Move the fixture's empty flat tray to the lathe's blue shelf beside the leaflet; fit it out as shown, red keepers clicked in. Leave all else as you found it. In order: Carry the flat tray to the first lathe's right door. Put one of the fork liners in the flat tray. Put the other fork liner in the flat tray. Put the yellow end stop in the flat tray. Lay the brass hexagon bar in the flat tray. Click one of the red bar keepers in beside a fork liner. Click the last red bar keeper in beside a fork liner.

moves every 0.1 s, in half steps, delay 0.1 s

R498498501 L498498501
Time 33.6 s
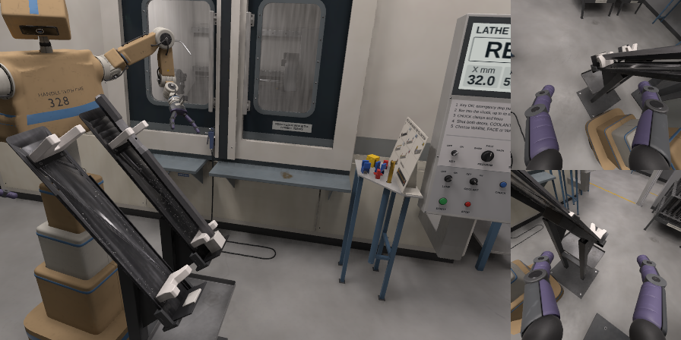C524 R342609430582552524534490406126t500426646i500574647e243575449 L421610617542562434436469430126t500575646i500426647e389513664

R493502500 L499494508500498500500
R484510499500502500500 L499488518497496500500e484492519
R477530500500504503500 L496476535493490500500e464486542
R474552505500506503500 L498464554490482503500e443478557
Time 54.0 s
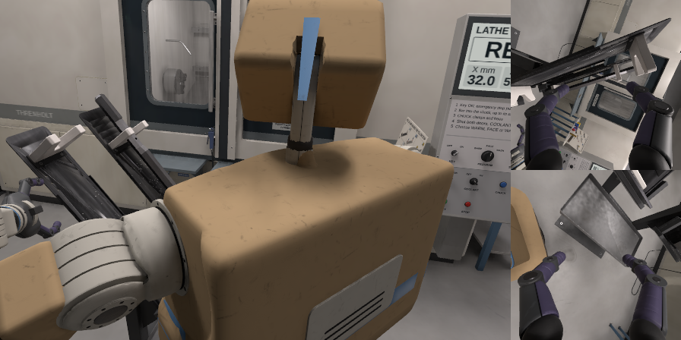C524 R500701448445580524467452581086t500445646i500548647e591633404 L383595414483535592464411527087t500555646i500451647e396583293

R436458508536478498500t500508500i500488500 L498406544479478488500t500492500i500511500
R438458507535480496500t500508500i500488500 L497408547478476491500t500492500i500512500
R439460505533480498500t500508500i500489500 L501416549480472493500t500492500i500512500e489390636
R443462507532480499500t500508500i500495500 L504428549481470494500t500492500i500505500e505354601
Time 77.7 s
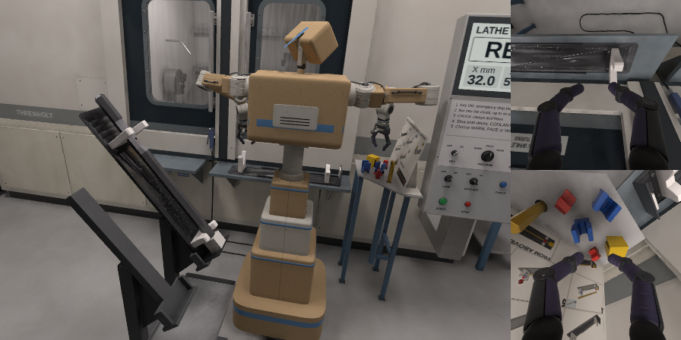C524 R676641673516596524445488583037t500473646i500526647e694559615 L493657717514593535402507518037t500528646i500474647e435565692

hold
hold
R501500504500492500500t500494500i500505500
R502502513502484499500t500493500i500506500
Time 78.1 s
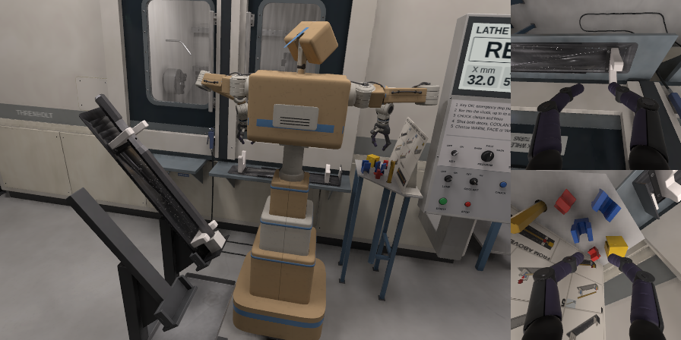C524 R676641674516596525444488582037t500473646i500527647e694559615 L493657717514593535402507518037t500528646i500474647e435565692

R505506526503472498500
R509510536502458496500i500503500
R511516542502446496500
R511518542504438495500
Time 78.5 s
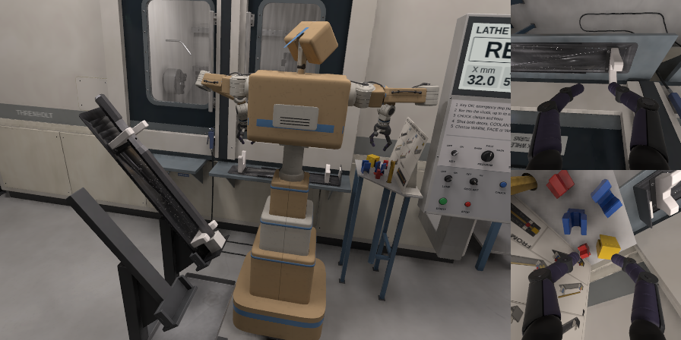C524 R678643680511595528426489566049t500466646i500532647e694560615 L493657717514593535402507518037t500528646i500474647e435565692

R511518534504434495500
R510518523504434495500 L499498498
R507518510505434494500
R506518501505434494500
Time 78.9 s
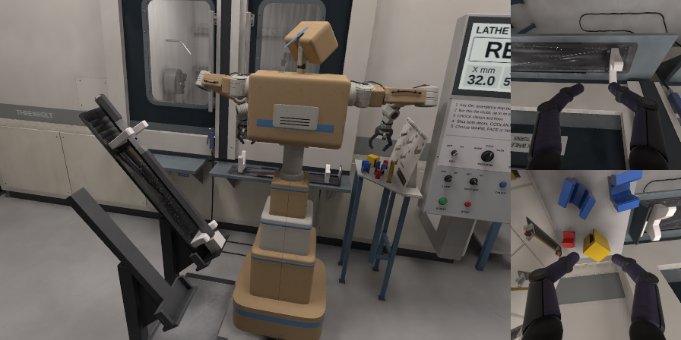C524 R680648687499594533403491524050t500466646i500532647e694561616 L493657717514593535402507518037t500528646i500474647e435565692

R503516490504434495500
R499518478504434495500
R498518467504434495500
R496518458504434495500
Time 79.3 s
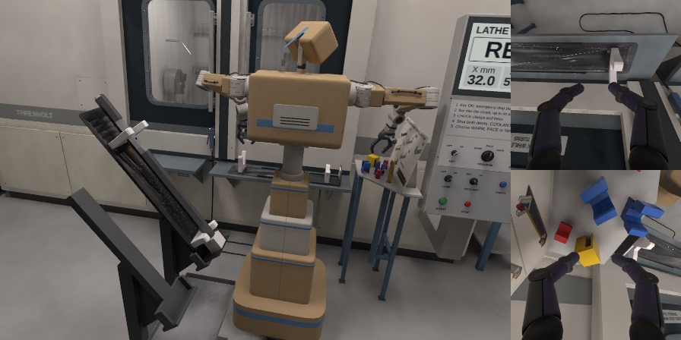C524 R680653684487594532403495475050t500466646i500532647e694563613 L493657717514593535402507518037t500528646i500474647e435565692

R495514456504442495500
R495512456504450495500
R495508466502464496500
R496502478500478497500
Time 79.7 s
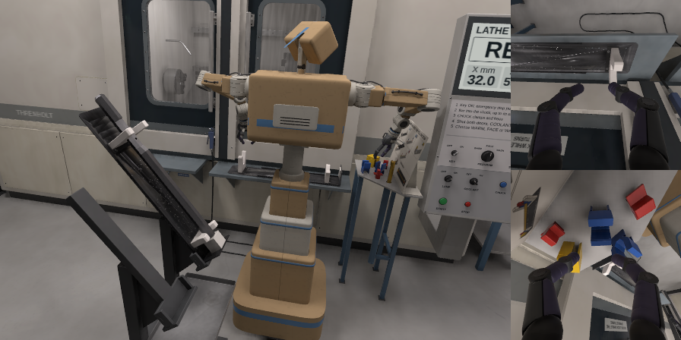C524 R680656676479594527421500439050t500466646i500532647e694564609 L493657717514593535402507518037t500528646i500474647e435565692

R498500487
R498498494500496500500
hold
hold
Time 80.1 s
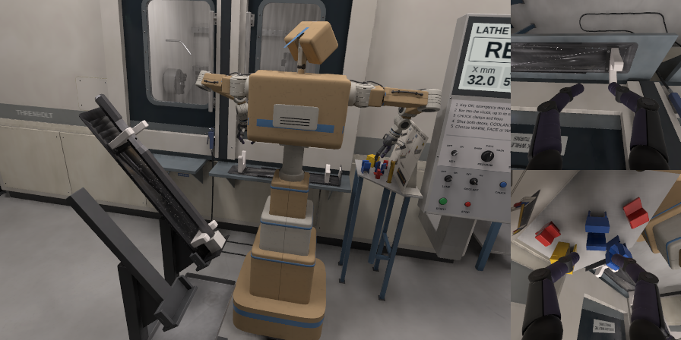C524 R679657674477594526426500433050t500466646i500532647e694564607 L493657717514593535402507518037t500528646i500474647e435565692

R499506498
R499518498
R498528497
R496532498
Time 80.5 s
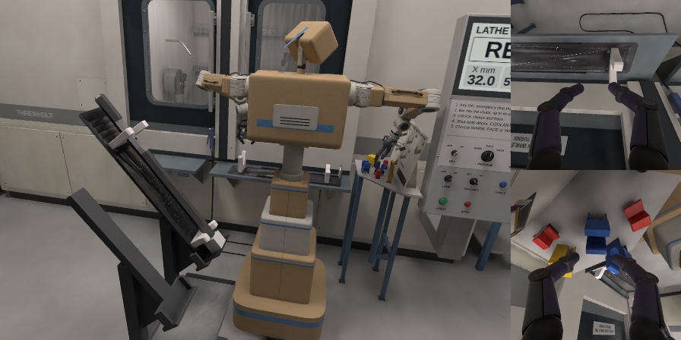C524 R679660674477594525426500433050t500466646i500532647e694564608 L493657717514593535402507518037t500528646i500474647e435565692

R499526498
R499516498
R499506498
R499500498
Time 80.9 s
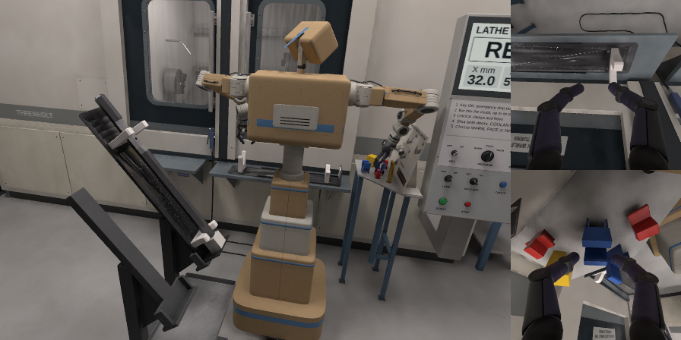C524 R679665674477594525426500433050t500466646i500532647e694566611 L493657717514593535402507518037t500528646i500474647e435565692

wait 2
R499498498t500506500i500495500
hold
R497500500t500506500i500495500
R497500500t500506500i500495500
